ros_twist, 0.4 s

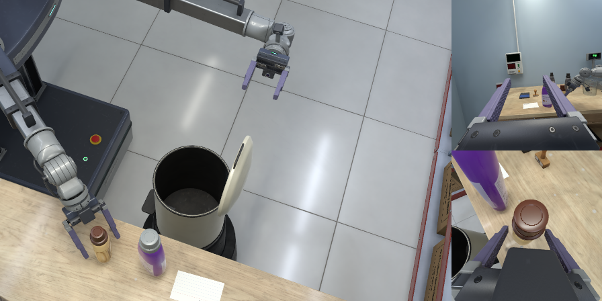R 590 -545 946, 47 -33 -82, -57 -82 0, 80. L 854 -112 1195, 0 -97 23, -100 0 0, 70. Camera 946 -926 2340, -9 47 -88, 94 32 8

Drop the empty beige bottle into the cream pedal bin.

right_twist: {linear: {x: 0.023, y: -0.015, z: 0.001}, angular: {x: 0.00, y: 0.00, z: 0.00}}
right_gripper: {position: 0.080}
left_twist: {linear: {x: 0.000, y: 0.000, z: 0.000}, angular: {x: 0.00, y: 0.00, z: 0.00}}
left_gripper: {position: 0.070}
